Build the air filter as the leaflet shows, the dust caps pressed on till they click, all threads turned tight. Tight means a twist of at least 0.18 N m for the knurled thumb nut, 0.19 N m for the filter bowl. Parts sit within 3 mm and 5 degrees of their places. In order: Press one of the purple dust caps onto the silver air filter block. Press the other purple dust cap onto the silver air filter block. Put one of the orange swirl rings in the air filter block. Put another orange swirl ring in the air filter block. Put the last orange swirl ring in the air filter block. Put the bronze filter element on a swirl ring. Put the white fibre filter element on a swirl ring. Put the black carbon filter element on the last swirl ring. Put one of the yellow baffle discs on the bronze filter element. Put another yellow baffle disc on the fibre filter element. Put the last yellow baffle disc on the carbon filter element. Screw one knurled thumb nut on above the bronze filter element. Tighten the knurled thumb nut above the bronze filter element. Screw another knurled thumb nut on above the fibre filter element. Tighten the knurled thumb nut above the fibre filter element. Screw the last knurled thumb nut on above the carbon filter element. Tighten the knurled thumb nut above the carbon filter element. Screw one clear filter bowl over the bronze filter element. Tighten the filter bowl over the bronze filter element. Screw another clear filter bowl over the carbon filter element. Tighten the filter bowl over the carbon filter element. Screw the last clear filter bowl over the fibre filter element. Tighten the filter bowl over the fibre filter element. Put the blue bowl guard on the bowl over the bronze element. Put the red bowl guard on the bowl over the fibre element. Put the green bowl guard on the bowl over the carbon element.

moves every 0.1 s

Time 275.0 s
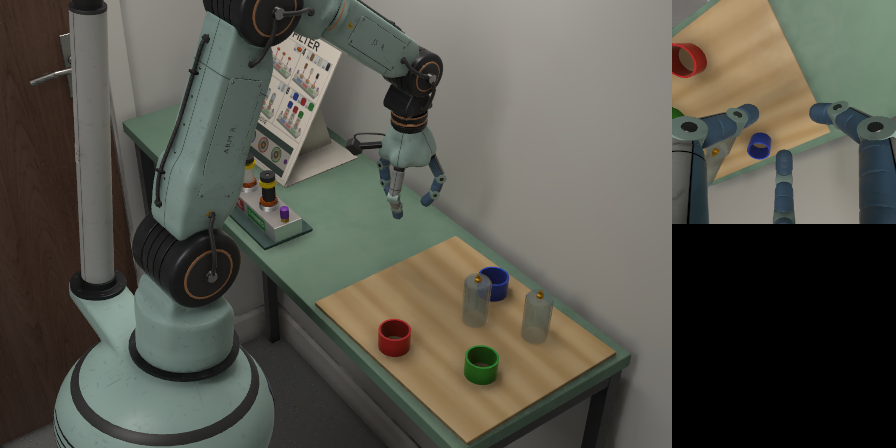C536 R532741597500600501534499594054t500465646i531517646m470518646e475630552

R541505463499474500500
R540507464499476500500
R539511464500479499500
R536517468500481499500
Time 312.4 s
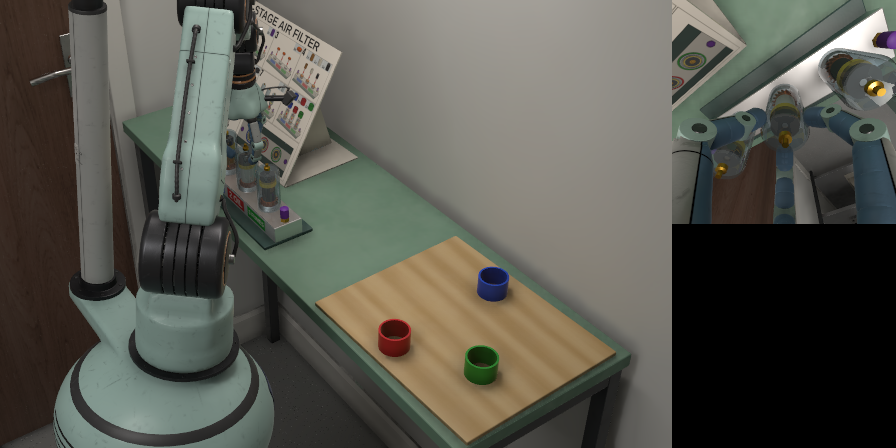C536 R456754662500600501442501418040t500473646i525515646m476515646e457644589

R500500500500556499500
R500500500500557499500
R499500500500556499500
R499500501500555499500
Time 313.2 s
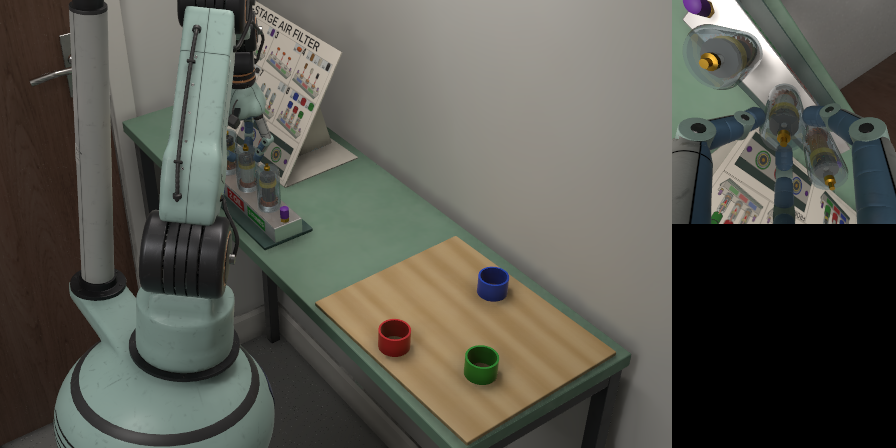C536 R456754662501600499425501566040t500472646i525513646m477513646e457645590

R499500501500556499500
R499500501500556500500
R499500501500556500500
R499500501500555499500
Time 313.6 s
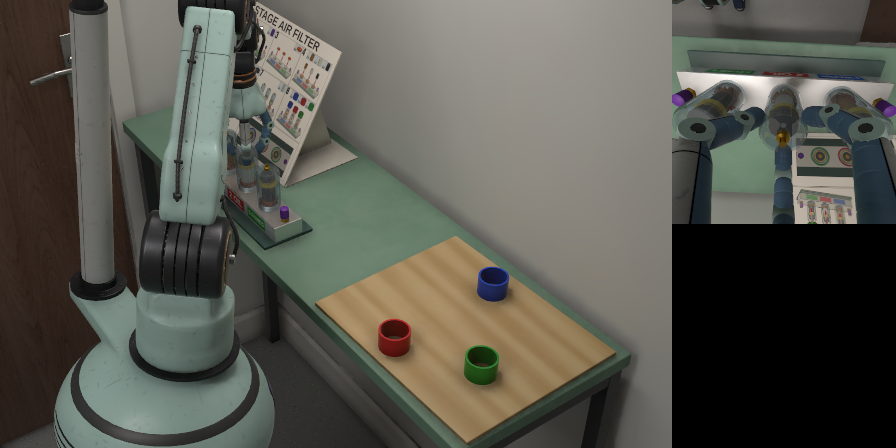C536 R456754662500600499488501599040t500471646i525513646m476513646e457645590

R499500501500556499500
R499500501501556500500
R499500502501555500500i485492494m516493493
R499499502500556499500
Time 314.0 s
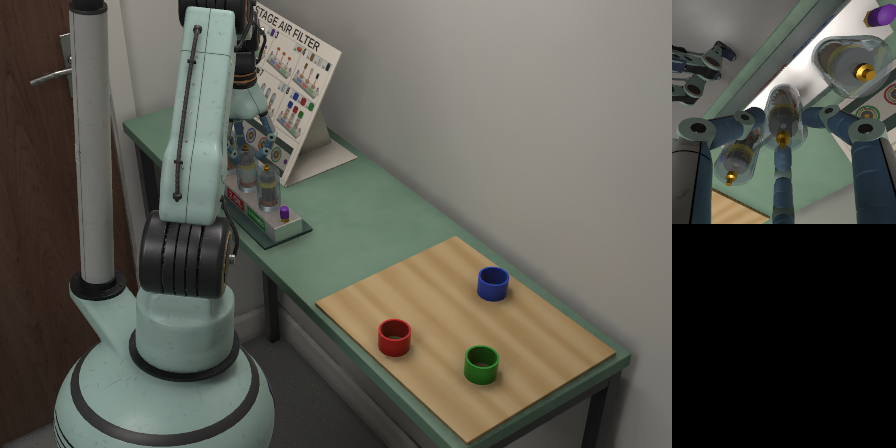C536 R456754662500600499573501568040t500472646i524514646m475513646e458645590

R500499502500556499500
R500500502501556500500
R500500502501556500500
R500499502500556499500
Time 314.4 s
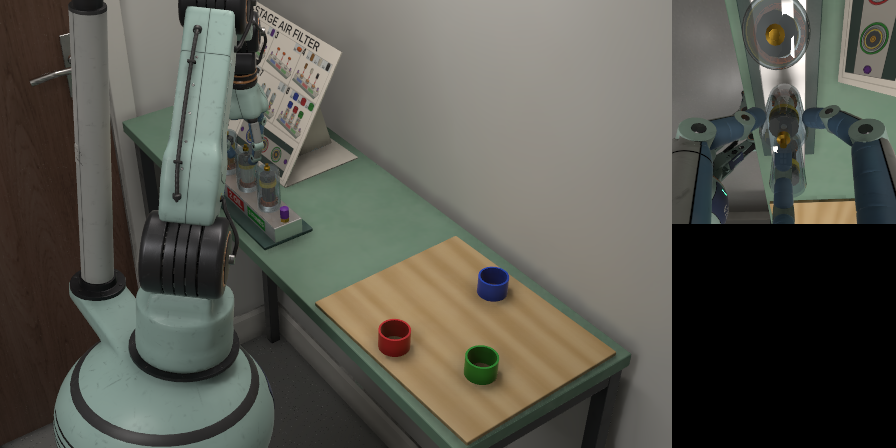C536 R456755662499600500600501491040t500472646i524514646m475514646e458645590

R500499502500555499500
R500500502501556499500
R500499501501555499500
R500499501501555500500
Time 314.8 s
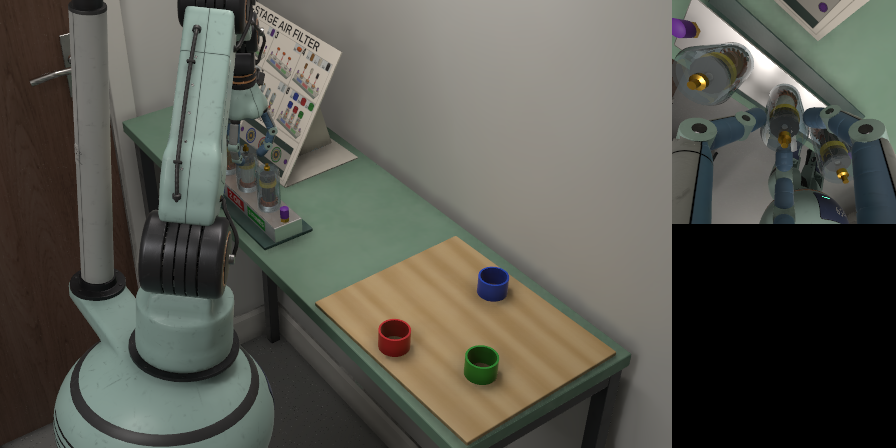C536 R456755662500600500561501421040t500473646i524515646m476515646e458644590

R501500501501552500500
R501499501500533500500i485489493m517491493
R501499501500512500500
hold
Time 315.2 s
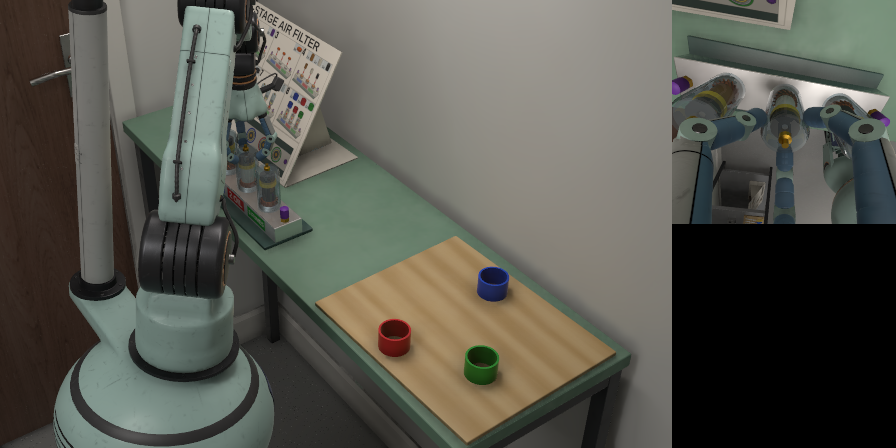C536 R456755662500600501525501403040t500473646i525515646m476515646e458644589

hold
Rt500509497i488492495m513493495
R501499501500497500500t500503499i496497499m504497499
R500498501499489500500t500499500i501500500m499501500
R500497500499479500500t500497500i503501500m497502500
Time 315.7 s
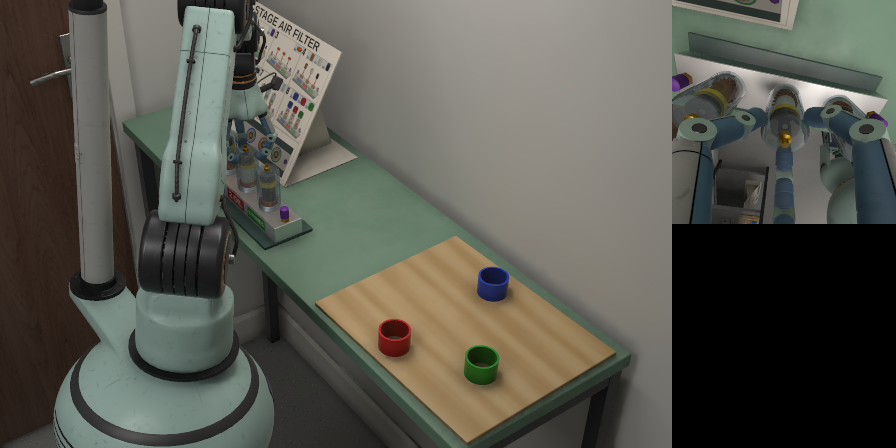C536 R456754662500600501528501404041t500472646i525516647m475515647e458644589

R500497500500462500500t500496500i503501500
R500497500500449500500
R500498499500443500500m499501500
R500499500500443500500t500498500
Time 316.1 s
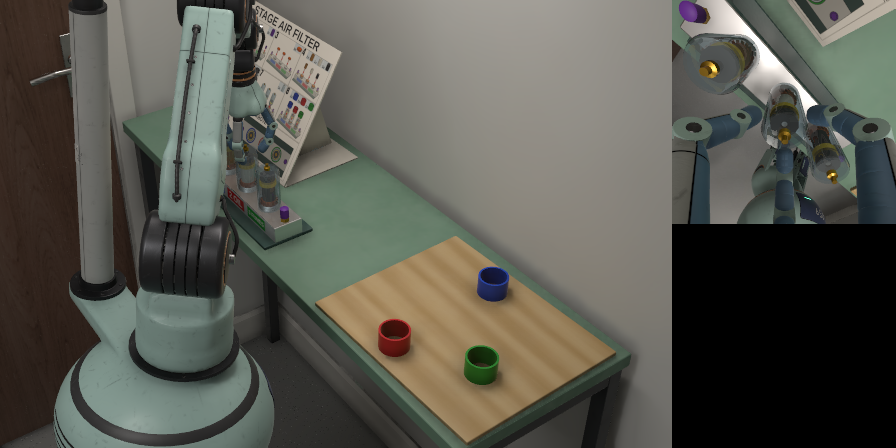C536 R456753662500600500584500446048t500468646i528517647m472517647e457644589

R500500500500442501500i501500500m499500500
R500500500500442501500
R501500500500441501500
R500500500500442500500m499500500
